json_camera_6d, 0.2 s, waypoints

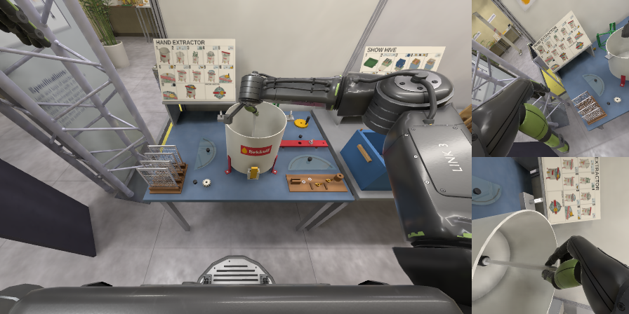R 77 -180 633, 50 28 82, -51 -67 54, 0, tips 16 38 124, 17 57 126, 7 45 63, -10 43 56, -22 42 51. L -361 -172 253, 0 64 77, 0 77 -64, 96, tips 15 12 123, 21 -106 124, 4 -106 125, -13 -107 122, -28 -104 102. Base. Camera 1397, 0 -64 -77
{"right": {"position": [0.077, -0.180, 0.633], "rotation": [-0.697, 0.691, 0.194, -0.511, -0.667, 0.542], "gripper": 0.000, "thumb": [0.016, 0.038, 0.124], "index": [0.017, 0.057, 0.126], "middle": [0.007, 0.045, 0.063], "ring": [-0.010, 0.043, 0.056], "little": [-0.022, 0.042, 0.051]}, "left": {"position": [-0.361, -0.172, 0.253], "rotation": [1.000, -0.004, 0.003, 0.004, 0.767, -0.641], "gripper": 0.096, "thumb": [0.015, 0.012, 0.123], "index": [0.021, -0.106, 0.124], "middle": [0.004, -0.106, 0.125], "ring": [-0.013, -0.107, 0.122], "little": [-0.028, -0.104, 0.102]}, "base": [0.000, 0.000, 0.000]}

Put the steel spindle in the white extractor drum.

{"right": {"position": [0.077, -0.179, 0.634], "rotation": [-0.696, 0.691, 0.193, -0.511, -0.666, 0.543], "gripper": 0.000, "thumb": [0.016, 0.038, 0.124], "index": [0.017, 0.058, 0.126], "middle": [0.007, 0.045, 0.063], "ring": [-0.011, 0.043, 0.056], "little": [-0.021, 0.042, 0.050]}, "left": {"position": [-0.362, -0.172, 0.253], "rotation": [1.000, -0.003, 0.003, 0.005, 0.767, -0.641], "gripper": 0.096, "thumb": [0.015, 0.012, 0.123], "index": [0.021, -0.106, 0.124], "middle": [0.004, -0.106, 0.125], "ring": [-0.013, -0.107, 0.122], "little": [-0.028, -0.104, 0.102]}, "base": [0.000, 0.000, 0.000]}
